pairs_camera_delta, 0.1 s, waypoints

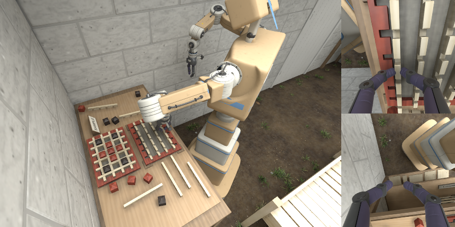R 148 -293 1292, -1 68 73, 28 70 -65, 20, tips 0 -19 146, 0 18 147. L -47 99 1092, -8 57 82, -88 35 -32, 6, tips 0 11 145, 0 -11 146. Base. Camera 1718, 1 -69 -73

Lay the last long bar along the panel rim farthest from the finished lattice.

R: position x=+0 y=+0 z=+0 rotation rx=-0.1 ry=+0.0 rz=+0.0 grip=+1 thumb thumb_x=+0 thumb_y=-1 thumb_z=+0 index index_x=+0 index_y=-1 index_z=+0 | L: position x=+1 y=+3 z=+1 rotation rx=+0.0 ry=+0.1 rz=-0.6 grip=-6 thumb thumb_x=+0 thumb_y=-18 thumb_z=-9 index index_x=+0 index_y=+27 index_z=-14 | base forward=+0 left=+0 turn_left=+0.0
